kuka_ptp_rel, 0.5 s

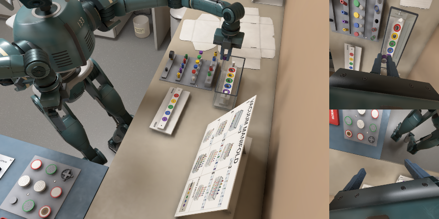R joints -22 130 46 131 -51 78 -167, 300 -208 308, 0 -1 -100, -74 68 -1, 110. L joints 87 54 -76 68 84 -101 -57, 537 423 215, -1 0 -100, 94 35 -1, 15. Torso joints 359. Base. Camera 908 -399 992, -41 46 -79, 78 62 -4

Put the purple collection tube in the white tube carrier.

L: PTP_REL {A1 -3.59, A2 -11.73, A3 -0.63, A4 -13.15, A5 -3.25, A6 5.99, A7 -1.57}
L: GRIP(11.2)
